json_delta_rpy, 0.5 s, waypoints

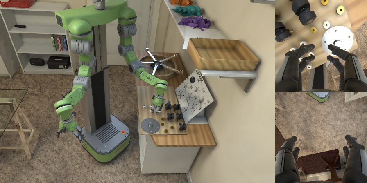R 326 -512 975, 0 0 -100, 86 52 0, 126, tips 18 -74 147, 18 74 147, -18 74 147, -18 -74 147. L 518 107 895, 0 1 -100, 22 -98 -1, 35, tips 18 26 147, 18 -26 147, -18 -26 147, -18 26 147. Base. Camera 1054 -813 1978, -48 59 -65, 74 67 7

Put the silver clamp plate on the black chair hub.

{"right": {"position": {"x": -0.1, "y": -0.3, "z": -0.2}}, "left": {"position": {"x": 15.6, "y": -74.9, "z": -38.6}, "rotation": {"roll": -0.8, "pitch": -0.5, "yaw": -9.6}, "index": {"index_x": 0.0, "index_y": -0.9, "index_z": 0.0}, "middle": {"middle_x": 0.0, "middle_y": -0.1, "middle_z": -0.1}, "ring": {"ring_x": 0.0, "ring_y": -0.1, "ring_z": 0.1}}, "base": {"forward": -0.1, "left": 0.1, "turn_left": 0.0}}
